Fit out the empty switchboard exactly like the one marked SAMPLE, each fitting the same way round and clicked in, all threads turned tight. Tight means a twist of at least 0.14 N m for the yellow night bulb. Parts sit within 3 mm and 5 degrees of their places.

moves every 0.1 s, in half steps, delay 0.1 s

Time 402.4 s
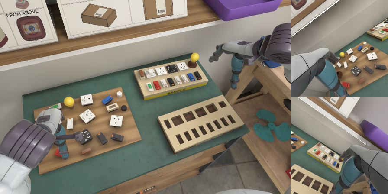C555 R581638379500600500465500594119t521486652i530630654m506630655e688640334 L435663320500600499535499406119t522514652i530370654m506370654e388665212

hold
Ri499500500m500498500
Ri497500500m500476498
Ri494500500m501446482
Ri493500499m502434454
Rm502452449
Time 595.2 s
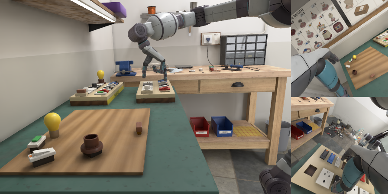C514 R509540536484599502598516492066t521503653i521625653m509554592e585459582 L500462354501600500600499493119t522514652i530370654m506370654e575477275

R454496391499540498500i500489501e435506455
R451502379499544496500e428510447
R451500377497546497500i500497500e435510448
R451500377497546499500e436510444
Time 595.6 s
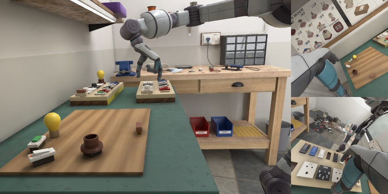C514 R502538518486599505594515469062t521503653i521615654m509554592e572460573 L500462353501600500600499493119t522514652i530370654m506370654e575477275

R451500377497546499500e442510444
R450500375496548499500e447510444
R452504375496548499500e449510444
R450502375496546499500e453510444
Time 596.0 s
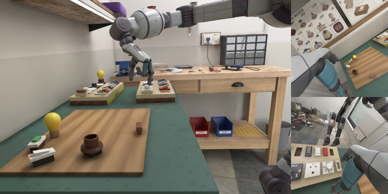C514 R490538488491599509575512435061t521503653i521613654m509554592e558462560 L500462354501600500600499493119t522514652i530370654m506370654e575477275

R449500378496546499500e454508442
R451500377494546502500e459508442
R451500377494546502500e461506442
R451500377494546502500e462504439
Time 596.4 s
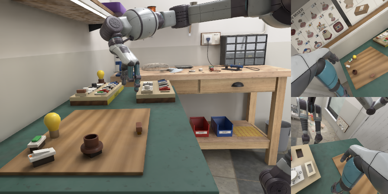C514 R479538461496599509549510413061t521503653i521613654m509554592e548463547 L500462354501600500600499493119t522514652i530370654m506370654e575477275

R451502377494548502500e464502439
R451500377495548504500e464496434
R451500377495546504500e467494431
R451498377495546504500e468490426
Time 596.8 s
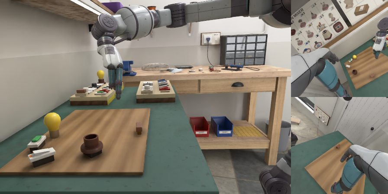C514 R469538435500600508516508402061t521503653i521613654m509554592e539463532 L500462354501600500600499493119t522514652i530370654m506370654e575477275

R451500377495548504500e468486420
R451502377495548504500e470482415
R451500377496546506500e472476408
R451500377496546506500e475472399
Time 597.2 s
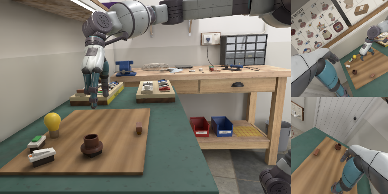C514 R459538408503600505481505402061t521503653i521613654m509554592e532460513 L500462354501600500600499493119t522514652i530370654m506370654e575477275

R451500377496546506500e481468390
R451498377498548507500
R451502379498548507500
R452508381498546507500e499506371
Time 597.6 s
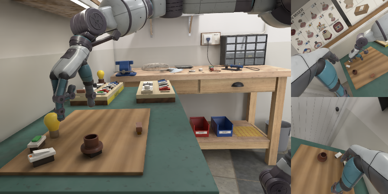C514 R448538382503600502449503414061t521503653i521613654m509554592e527455489 L500462354501600500600499493119t522514652i530370654m506370654e575477275

R455516391498542507500e505542382
R465524411498534507500e510558401
R473526440498524507500e511554428
R483520470500514506500e510538461
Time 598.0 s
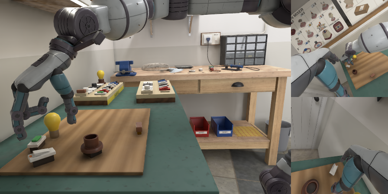C514 R440541359502600500426501433061t521503653i521613654m509554592e528462463 L500462353501600500600499493119t522514652i530370654m506370654e575477275

R494516489e505524485
R498510501e502516499
Re499512503
R498504501
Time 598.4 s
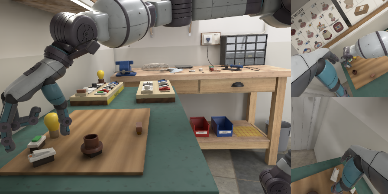C514 R438545355500600500422500438061t521503653i521613654m509554592e530469457 L500462354501600500600499493119t522514652i530370654m506370654e575477275

hold
hold
hold
hold
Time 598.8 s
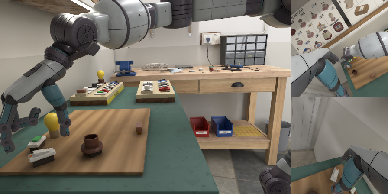C514 R437545355499600500422499438061t521503653i521613654m509554592e530469457 L500462353501600500600499493119t522514652i530370654m506370654e575477275

Re499482498
Re500468494
Re500462489
R500498500e502464487
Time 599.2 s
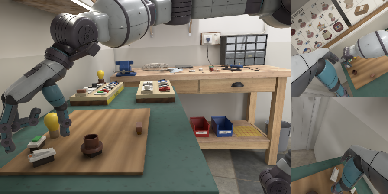C514 R437545355499600500422499438061t521503653i521613654m509554592e529466457 L500462354501600500600499493119t522514652i530370654m506370654e575477275

Re502468489
hold
hold
hold
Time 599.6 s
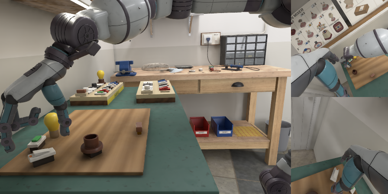C514 R437545355499600500422499438061t521503653i521613654m509554592e530460455 L500462353501600500600499493119t522514652i530370654m506370654e575477275

hold
hold
R501520502t500502500i500497500e499522504
R501538502t500505500i500493500e502544506
R501544502t500508500i500490500e504548505
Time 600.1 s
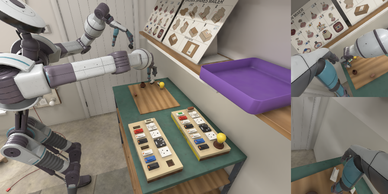C534 R512664578501600501551499586060t521503653i521612654m509554592e461580452 L452580557499600500404499471119t522514652i530370654m506370654e355596604

R502530498502500500500t500510500i500489500e500538494
R500522498t500511500i500489500e500532494
R498512500t500511500i500489500e500522496
Rt500510500i500495500
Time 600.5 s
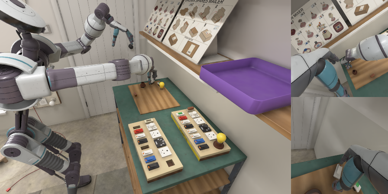C534 R512672578500600501551499586043t521513653i521599654m509554592e460589451 L452581557499600500404499471119t522514652i530370654m506370654e355596604

Rt500509500i500496500
R500500500t500502500i500496500
Rt501502500i501494500
Rt501513497i502483497m500500497
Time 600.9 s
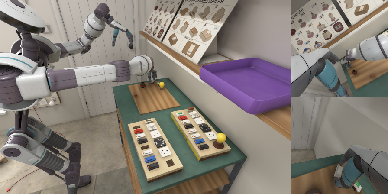C534 R511672578500600501551499586031t521522653i521594654m509554592e460590451 L452581557499600500404499471119t522514652i530370654m506370654e355596604

R500498500t502526494i504474494m500499496
R500488498t502529493i504472493m500500496e504504492
R496474492500498500500t502531493i505470493m500500496e513506478
R491456472500490500500t502530493m500500496e529508447
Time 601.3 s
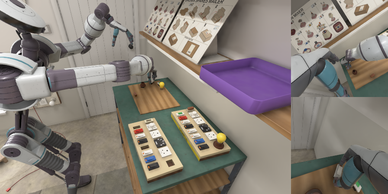C534 R511671578500600501551499586029t522523653i522591654m509554589e461590450 L452581557499600500404499471119t522514652i530370654m506370654e355596604

R483444446500480502500t502529494i504471493m500500496e544518417
R476440415500468502500t502526495i503475494m500500496e551520383
R469446391500460502500t502523496i502478495m500500496
R465460379500456502500t502519496i503482496m500500496
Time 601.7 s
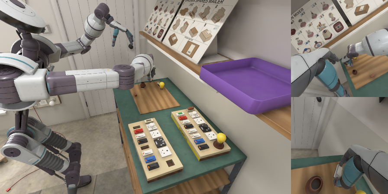C534 R508661567501600501538499592029t521523653i522590655m509554584e469593433 L452581557499600499404499471119t522514652i530370654m506370654e354596604

R461482375498452504500t501517497i502484497m500501497
R461498375498452504500t501515497i502486497e521516376
R463502373498452504500t501515498m500502498e513516382
R465502371498452504500t501516498i502485497m500501499e507518390
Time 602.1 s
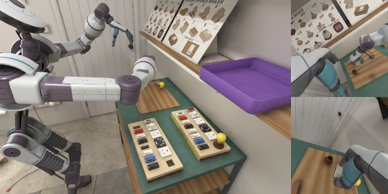C534 R501655544502600502510498599030t521522653i522591655m509555580e477595404 L452581557499600499404499471119t522514652i530370654m506370654e354596604

R467502371498452506500t502520497i503482497e501522398
R471502371498452506500t502523496i503479496e494520404
R475500371498452504500e490516408
R477502371496452504500t502520496e488512414
